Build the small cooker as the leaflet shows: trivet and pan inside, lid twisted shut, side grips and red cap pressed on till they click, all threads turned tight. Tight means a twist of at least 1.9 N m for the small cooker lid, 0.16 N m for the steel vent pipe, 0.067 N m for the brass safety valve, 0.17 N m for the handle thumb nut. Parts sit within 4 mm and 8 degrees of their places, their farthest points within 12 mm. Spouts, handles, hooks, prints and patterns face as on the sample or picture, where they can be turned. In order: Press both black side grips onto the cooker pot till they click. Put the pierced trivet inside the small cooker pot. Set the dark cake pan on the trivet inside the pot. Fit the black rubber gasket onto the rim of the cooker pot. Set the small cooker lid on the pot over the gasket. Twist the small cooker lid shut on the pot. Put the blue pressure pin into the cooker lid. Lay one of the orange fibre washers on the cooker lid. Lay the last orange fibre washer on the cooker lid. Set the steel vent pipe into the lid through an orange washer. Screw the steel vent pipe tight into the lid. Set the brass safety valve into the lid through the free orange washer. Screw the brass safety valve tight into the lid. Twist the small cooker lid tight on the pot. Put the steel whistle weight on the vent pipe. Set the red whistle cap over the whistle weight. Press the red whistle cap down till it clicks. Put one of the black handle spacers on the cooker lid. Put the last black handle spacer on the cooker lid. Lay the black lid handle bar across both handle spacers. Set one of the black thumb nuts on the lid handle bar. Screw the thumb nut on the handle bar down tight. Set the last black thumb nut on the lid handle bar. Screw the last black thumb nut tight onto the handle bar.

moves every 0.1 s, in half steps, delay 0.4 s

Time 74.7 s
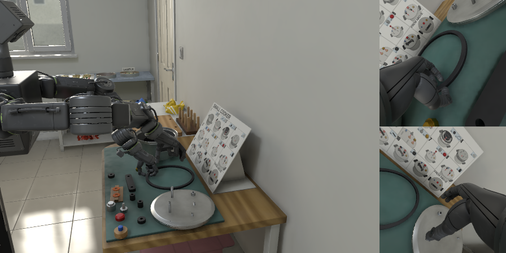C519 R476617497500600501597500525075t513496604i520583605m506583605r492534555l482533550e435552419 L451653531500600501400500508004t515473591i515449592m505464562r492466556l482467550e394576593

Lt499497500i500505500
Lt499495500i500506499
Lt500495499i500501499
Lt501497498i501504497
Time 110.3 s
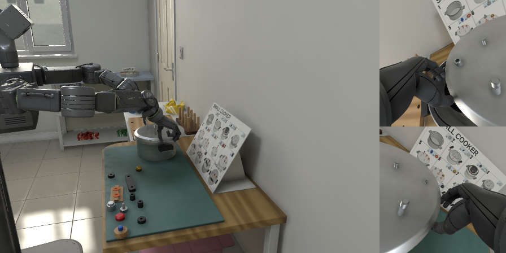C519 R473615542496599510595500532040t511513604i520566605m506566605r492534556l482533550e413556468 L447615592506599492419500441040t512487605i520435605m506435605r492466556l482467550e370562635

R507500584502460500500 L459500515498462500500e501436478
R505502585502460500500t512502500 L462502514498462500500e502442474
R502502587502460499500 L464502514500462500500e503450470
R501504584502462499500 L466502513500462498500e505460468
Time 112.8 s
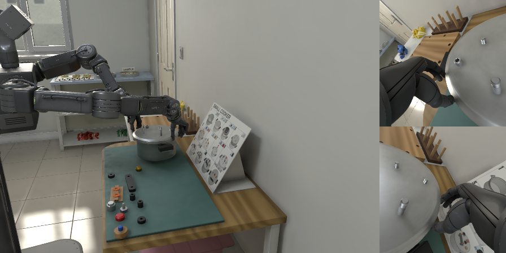C519 R479627576490599505557502582040t512513605i520566606m506566605r492534556l482533550e422568501 L429626601507600496470498405040t513487604i520434605m506435605r492466556l482467550e371542624

R507498496i499499500 L482498508i500506500
Rt506501499i499501500 Lt500499500i500502500
Rt504500499 Lt496503500i499495500
Rt500500499 Li499493500
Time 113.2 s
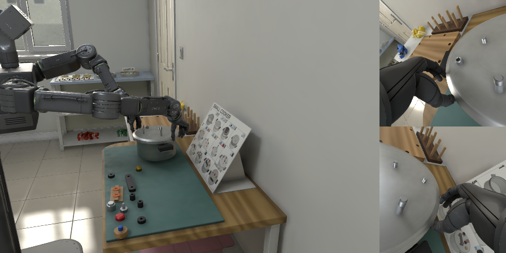C519 R481627576489599505556502583038t516514605i521564605m506566605r492534556l482533550e421569502 L427626601508600496470498405036t516485604i522438605m506435605r492466556l482467550e371542626

Rt499500500i500501501 Lt497503500
Rt501500500
Rt499500500 Lt499501500
Rt498500500
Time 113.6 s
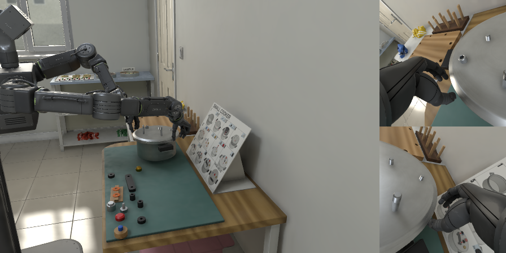C519 R482627575489599505556502583039t520514604i520565605m506566605r492534556l482533550e421569502 L426626602508600496470498405035t515485604i521439605m506435605r492466556l482467550e370541627

R498496501t497500500 L497498503
Rt496500500
R496496501t496499500
R496496501
hold
Rt499500500
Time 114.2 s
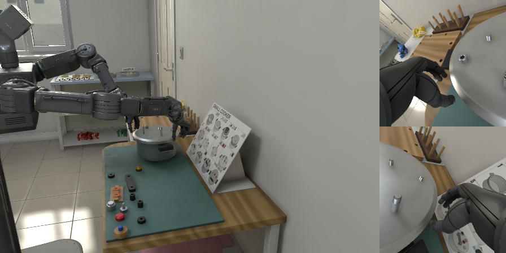C519 R482627576489599505556502583039t516514604i520566606m506566605r492534556l482533550e421569503 L426626602508600496470498405039t513487604i521435605m506435605r492466556l482467550e370541627

hold
Li499499500
Lt500503501i499495502m500498501r500500501
Lt500511501i499489502m499492501r500503511l501502506
Lt500515500i498481500m498486501r498488535l501499524
Lt500516499i498482498m498481500r498457544l497477539
Lr498445531l493453531
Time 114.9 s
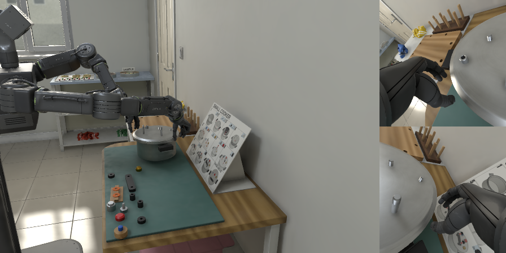C519 R482627576489599505556502583040t513513604i520566606m506566605r492534556l482533550e421569502 L426626602508600496470498405040t513487604i520434605m506435605r492466556l482467550e370541627

Lt500509498m499490499r500457510l494449510
Lr500483500l496467495
Lr500493499l500489496
Ll501496498
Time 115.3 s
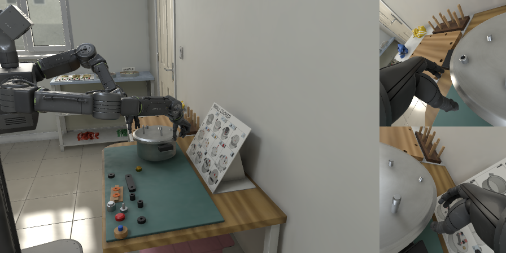C519 R482627576489599505556502583040t513513604i520566606m506566605r492534556l482533550e421569502 L426626602508600496470498405077t513504605i518413605m504417606r489442600l480456585e370541627

Rt500501500i500498499m500499500 Lt500497501i500501500m500501500r500499499l501500500
R494484501498502500500t500507500i500492499m500493500 L497496503499506496500m500504500r500503499
R490464500498506501500t500512500i500488500m500488500 L499494506497512493500i500501500
R473436500495512505500t500511500i500489500m500488500 L503490513494524488500
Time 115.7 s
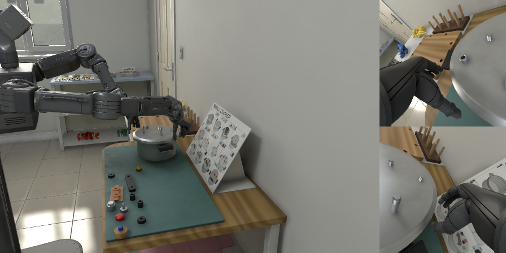C519 R482627576489599505556502583040t513513604i520566606m506566605r492534556l482533550e421569502 L426626602508600496470498405081t513511603i518413605m503410605r489411603l476414587e370541627

R454416502491518510500t500509500i500496500m500495500 L509486523493534484500
R428410502489526514500t500503500i500496500m500496500e496422472 L515484532490542479500e461506577
R405416503488530518500t500502500e493418470 L518484539489548477500e452520592
R387436502487534520500t500504499i499497499m500497499r500500499 L521488544485550476500e443538604
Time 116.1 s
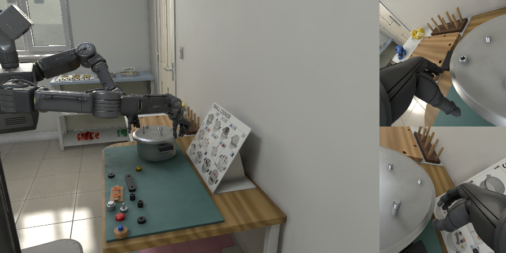C519 R480622576488599504559503581019t513523604i520555605m506555605r492534556l482533550e422566501 L426626603510599494464498407079t513507604i517418606m503414605r490414602l477415587e369540629

R374456502487536522500t500499500i500499500m500499500 L524490547483550477500e439538597
R369484500487536522500t500503499i500498499m500498499 L527492550482550479500e439536584
R369510500489536522500t501511497i499494499m499494498r500500498l501500499 L529498552480550479500e440538574
R387542498491530521500t502518493i498491497m499491496r500500497l501500498 L529504552480552481500e444546565
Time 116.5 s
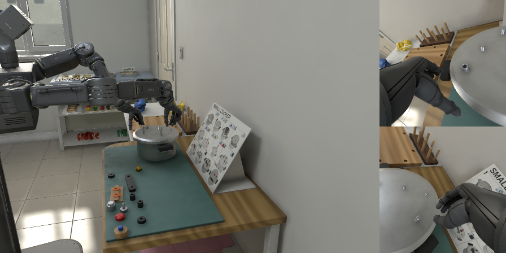C519 R467608576480598501570514570010t513528604i520551605m506551605r492534556l482533550e421552495 L430623608519597484441498419079t513507604i517418606m503414605r489414602l477415587e361542643

R414570499492522515500t499496501i500503501m500502501r500499500l501500500 L529512550477550482500e456544549
R447580500496512509500t499491503r500500502l500500501 L528526539481542485500e477546529
R471572500i501504501r500500502 L523542524486528489500e498544510
R486548499l500500501 L517548506e511546498
